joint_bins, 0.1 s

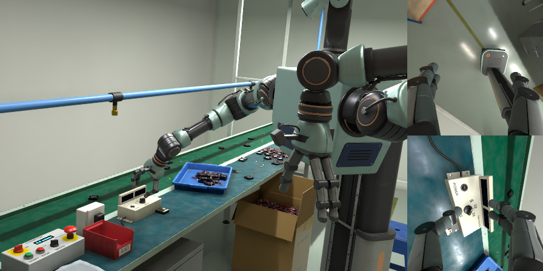R joints -30 74 95 36 -48 80, 405 -647 121, 33 -41 -85, 51 -68 53, 48, tips 0 -33 145, 12 32 147, -12 32 147. L joints 11 117 140 -64 78 -46, 314 326 429, 0 0 -100, 0 -100 0, 126, tips 0 75 145, 12 -74 147, -12 -74 147. Torso joints 771. Camera 763 975 689, -34 -92 -20, -94 33 7

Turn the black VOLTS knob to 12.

132 130 121 147 126 139 96 128 128 128 128 128 128 128 128 128 128 128 128 128 128 128 255 128 128 128 128 128 128 128 128 128 128
